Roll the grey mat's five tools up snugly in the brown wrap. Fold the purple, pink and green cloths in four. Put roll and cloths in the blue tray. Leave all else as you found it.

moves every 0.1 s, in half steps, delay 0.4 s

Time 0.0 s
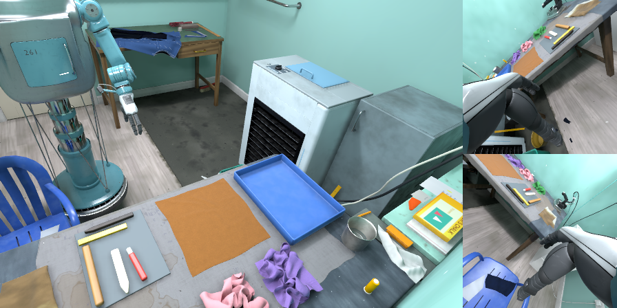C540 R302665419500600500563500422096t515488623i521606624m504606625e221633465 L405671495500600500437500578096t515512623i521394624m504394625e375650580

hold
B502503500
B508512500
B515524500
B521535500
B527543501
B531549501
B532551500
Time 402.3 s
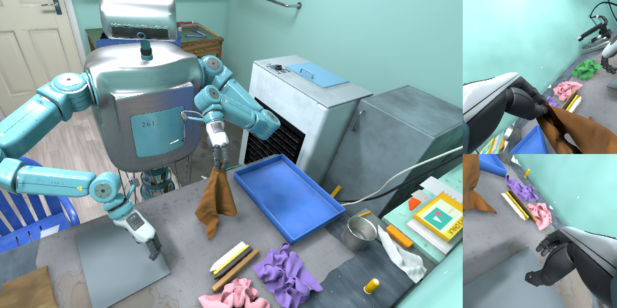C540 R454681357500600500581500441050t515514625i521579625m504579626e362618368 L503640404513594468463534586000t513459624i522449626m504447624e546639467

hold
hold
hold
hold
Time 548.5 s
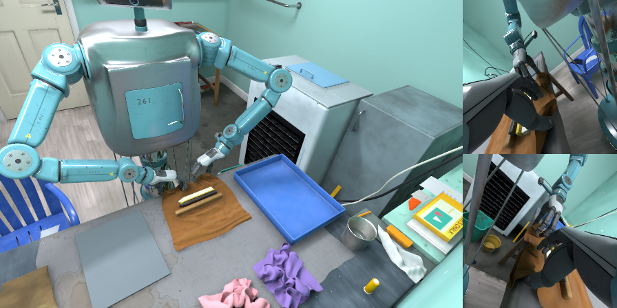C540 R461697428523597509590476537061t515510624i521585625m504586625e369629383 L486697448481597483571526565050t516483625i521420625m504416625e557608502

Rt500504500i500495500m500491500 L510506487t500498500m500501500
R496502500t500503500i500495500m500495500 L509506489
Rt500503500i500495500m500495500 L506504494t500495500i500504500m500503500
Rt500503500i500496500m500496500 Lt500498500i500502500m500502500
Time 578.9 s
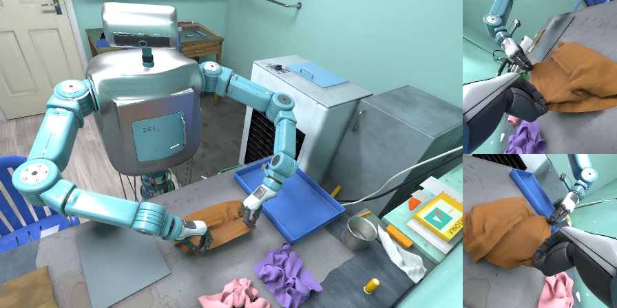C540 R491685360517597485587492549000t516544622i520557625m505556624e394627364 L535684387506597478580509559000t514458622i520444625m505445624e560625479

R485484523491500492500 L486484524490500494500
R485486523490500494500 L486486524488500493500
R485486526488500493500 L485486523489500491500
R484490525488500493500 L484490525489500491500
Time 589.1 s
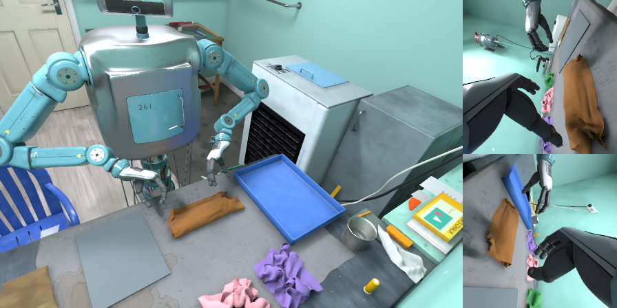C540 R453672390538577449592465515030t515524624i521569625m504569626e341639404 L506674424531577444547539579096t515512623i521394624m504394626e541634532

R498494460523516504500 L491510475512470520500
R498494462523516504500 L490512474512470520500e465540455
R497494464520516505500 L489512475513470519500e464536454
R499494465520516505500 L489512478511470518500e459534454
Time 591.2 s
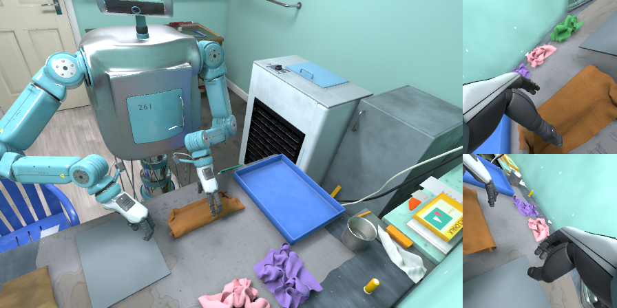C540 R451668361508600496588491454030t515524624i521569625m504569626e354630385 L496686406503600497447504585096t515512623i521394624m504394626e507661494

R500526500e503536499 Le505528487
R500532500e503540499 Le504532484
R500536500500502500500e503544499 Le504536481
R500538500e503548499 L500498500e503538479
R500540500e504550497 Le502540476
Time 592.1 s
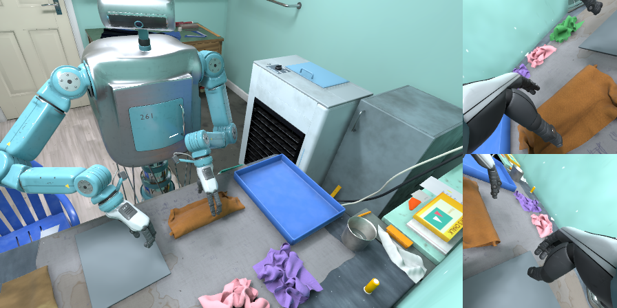C540 R451678361508600497588491453030t515524624i521569625m504569626e354642386 L495686406503600497447504585096t515512623i521394624m504394626e509670489

R500526500e503532499 Le502524480
R500518500e503526499 L500502500e502518485
R500512500e502518501 Le500512491
R500504500e502510501
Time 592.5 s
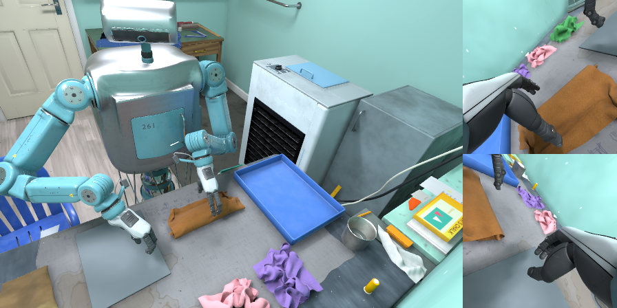C540 R451686361508600497588491453030t515524624i521569625m504569626e355652385 L496686406502600497447504585096t515512623i521394624m504394626e509678483

hold
hold
L500504500
L498516499
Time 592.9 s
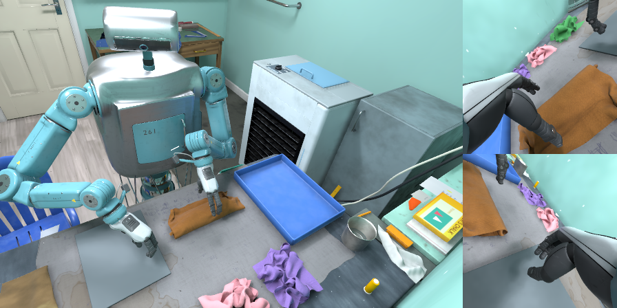C540 R451690361508600496588491453030t515524624i521569625m504569626e355657385 L496686406503600497447504585096t515512623i521394624m504394626e509682480

L499526497499498502500
L499532497
L499532497
L499530497
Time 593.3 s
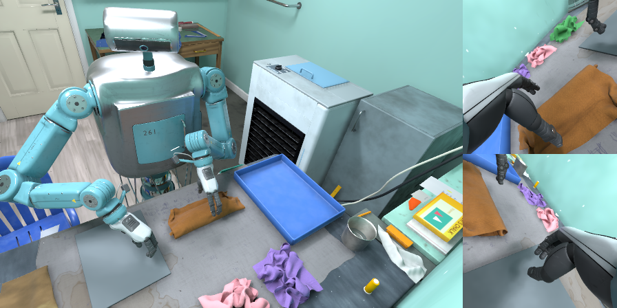C540 R451690361508600496588491453030t515524624i521569625m504569626e355658385 L496686406503600497447504585096t515512623i521394624m504394626e509683480

L500524500
L500522500
L500520500
L500512500
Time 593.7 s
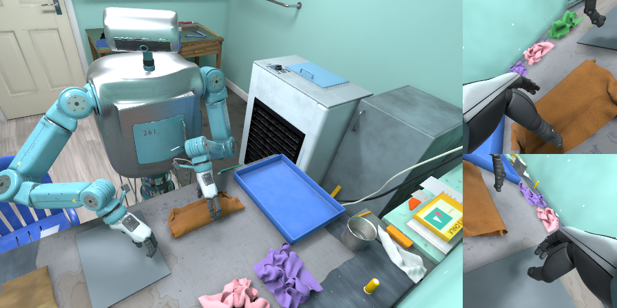C540 R451690361508600496588491453030t515524624i521569625m504569626e355658385 L495692406502600497446504584096t515512623i521394624m504394626e509684484

L500504500
hold
hold
L501502498t500499501i500504502
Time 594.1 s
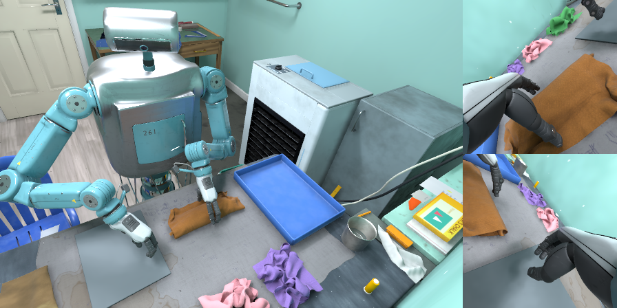C540 R451690361508600496588491453030t515524624i521569625m504569626e355658385 L495697406502600497446504584096t515512623i521394624m504394626e509684486

L502504497t500495501i500507502m500502500
L503504495t500498501i500506501
L503504495t500494501i500502500m500508500
L502506497t500494501m500504500
L502508497i500499499m500506500
L502508497i500502498m500504500
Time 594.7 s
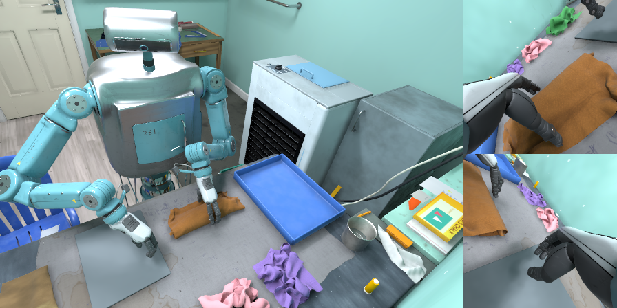C540 R451690361508600496588491453030t515524624i521569625m504569626e355658385 L495698405502600496446504584096t515511623i521399626m504394626e509684487

L502506497t500496500i500502498m500507500
L501506498t500493499i500503498
Li500499499m500505500
Lt500497500i500501500m500504500
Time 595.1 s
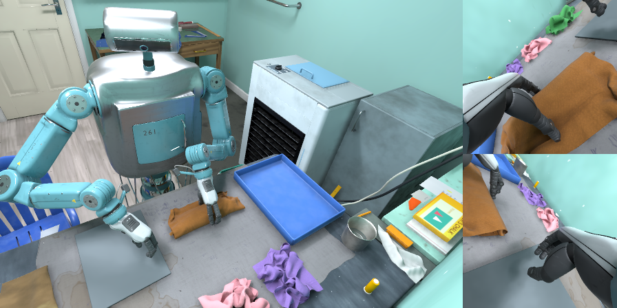C540 R451690361508600496588491453030t515524624i521569625m504569626e355658385 L496699404502600496446504584087t515505624i521406627m504400626e509684487

L503504499t500496501i500502500m500501500
Lt501490501i500507500m500503500
Lt501483500i500510500m500505499
Lt501482500i500509500
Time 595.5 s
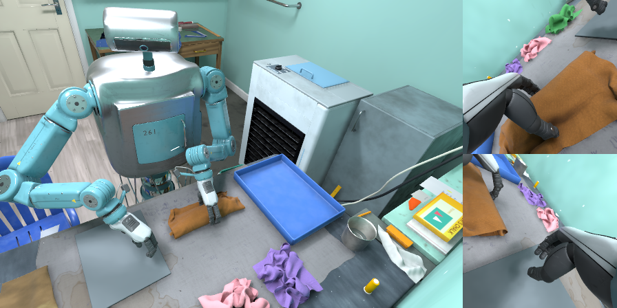C540 R451690361508600496588491453030t515524624i521569625m504569626e355658385 L496700404502600497446504584077t515500624i521409626m504407625e509684487

Lt501482500i500508500m500505500
Lt501486499i500507499m500506500
Lt500490499i500505499m500504500
Lt500493499i500504499
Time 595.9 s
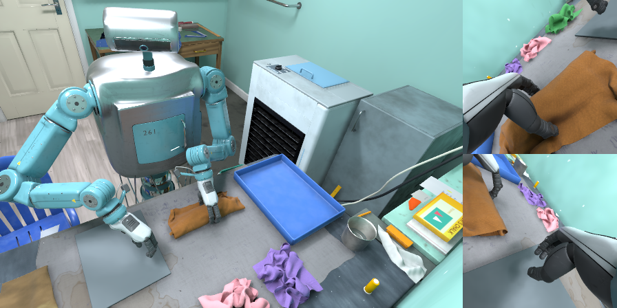C540 R451690361508600496588491453030t515524624i521569625m504569626e355658385 L496700404501600497446503584068t515497625i521415626m504411625e509684487

Li500503500
Li500504500
Lt501486500i500507500m500504500
L501504498t501480499i500511499m500506500
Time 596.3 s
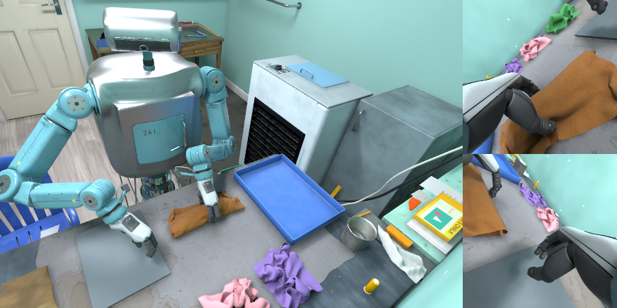C540 R451690361508600496588491453030t515524624i521569625m504569626e355658385 L496700404501600497446503584059t515492625i521418625m504417625e509684487

Lt501479498i500512499
Lm500505499
hold
hold
hold
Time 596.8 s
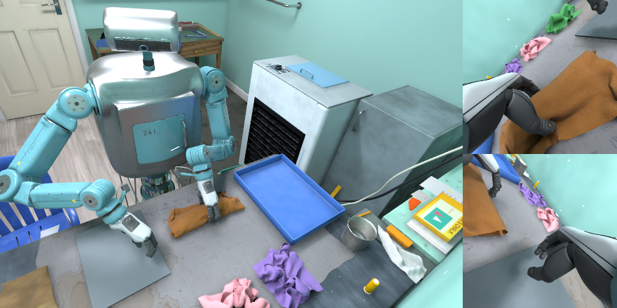C540 R451690361508600496588491453030t515524624i521569625m504569626e355658385 L496700404501600497446503584058t515492624i521419625m504419625e509684487

hold
hold
hold
hold
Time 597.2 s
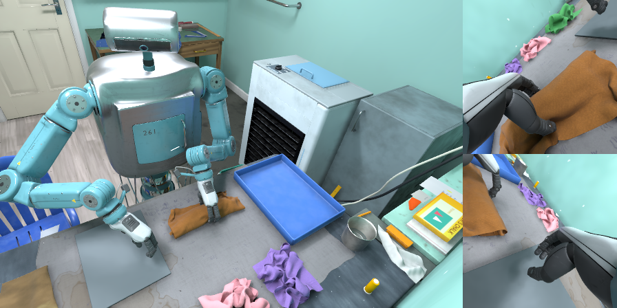C540 R451690361508600496588491453030t515524624i521569625m504569626e355658385 L496700404501600497446503584058t514492624i521420625m504419625e509684487

L503502499
L503500499
L501496498
L501494498
L500490500m500506499
L500488500
L500486500
L500484500
L500482500
L500484500
